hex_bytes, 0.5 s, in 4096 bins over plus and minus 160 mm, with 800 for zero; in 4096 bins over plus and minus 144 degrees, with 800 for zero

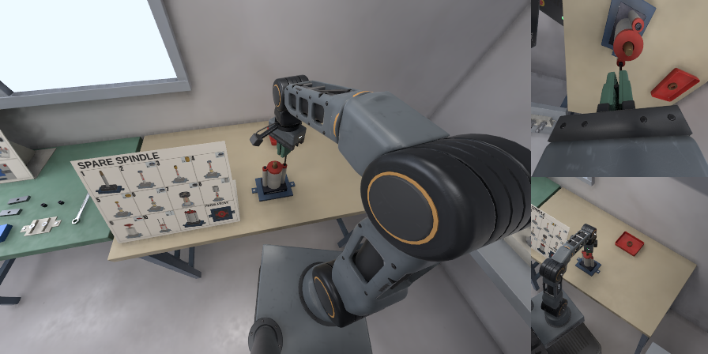R 60 408 398, 0 100 0, -69 0 73, 4. Base. Head 5 54. Camera 633, 0 81 58, 100 0 0

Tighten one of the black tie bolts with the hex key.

8357F76F18007FF659FF0800800800800800
